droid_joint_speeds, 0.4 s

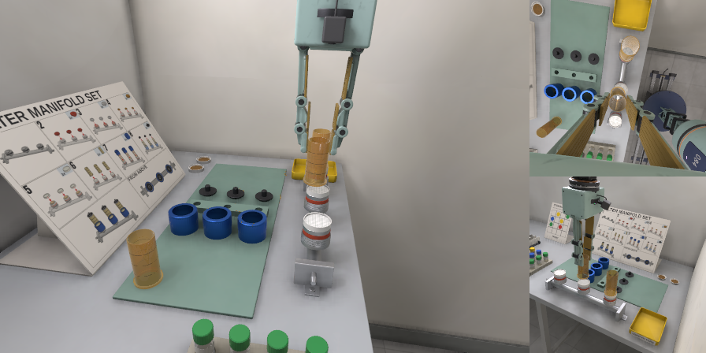R joints 30 27 124 3 29 57, 558 -301 206, 2 2 -100, -100 -1 -2, 41. Torso joints 147. Camera 581 267 389, 13 -90 -43, -99 -15 2

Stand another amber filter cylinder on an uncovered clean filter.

[0.04, 0.01, 0.02, 0.00, -0.03, -0.04, 0.78, 0.000]
